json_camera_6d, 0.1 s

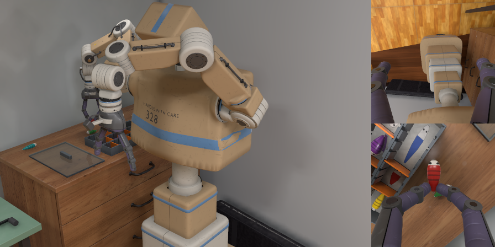R -430 -24 2074, 0 96 28, -100 -2 8, 6, tips 0 -11 146, 0 12 147. L -199 98 1246, 1 93 38, -76 -24 60, 126, tips 0 75 146, 0 -74 147. Base. Camera 856, 0 -93 -38
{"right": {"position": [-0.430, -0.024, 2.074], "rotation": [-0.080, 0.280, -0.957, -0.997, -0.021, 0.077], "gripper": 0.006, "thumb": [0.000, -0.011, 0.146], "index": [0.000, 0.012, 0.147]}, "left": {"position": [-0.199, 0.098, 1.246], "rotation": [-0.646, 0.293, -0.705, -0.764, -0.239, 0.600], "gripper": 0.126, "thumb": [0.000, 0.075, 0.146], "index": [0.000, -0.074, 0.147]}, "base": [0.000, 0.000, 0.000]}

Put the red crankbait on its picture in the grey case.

{"right": {"position": [-0.408, -0.023, 2.075], "rotation": [-0.218, 0.343, -0.914, -0.976, -0.069, 0.207], "gripper": 0.000, "thumb": [0.000, -0.007, 0.144], "index": [0.000, 0.005, 0.145]}, "left": {"position": [-0.199, 0.098, 1.246], "rotation": [-0.646, 0.294, -0.705, -0.764, -0.239, 0.600], "gripper": 0.126, "thumb": [0.000, 0.075, 0.146], "index": [0.000, -0.074, 0.147]}, "base": [0.000, 0.000, 0.000]}
